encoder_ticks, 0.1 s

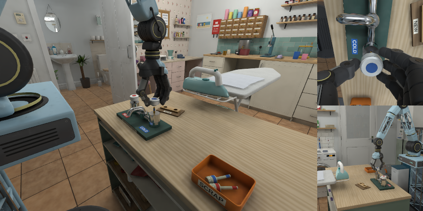R joints -9 18 -6 135 4 27 1, 503 21 149, 0 0 -100, 100 -4 0, 45, tips 0 -33 176, 30 26 177, 0 36 179, -30 26 177. Torso joints 476. Camera 129 -455 386, 59 70 -40, 76 -65 -1
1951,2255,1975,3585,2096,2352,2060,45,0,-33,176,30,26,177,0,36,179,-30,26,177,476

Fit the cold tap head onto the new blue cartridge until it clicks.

1953,2256,1976,3584,2098,2354,2058,30,0,-28,175,30,26,177,0,27,177,-30,27,177,476
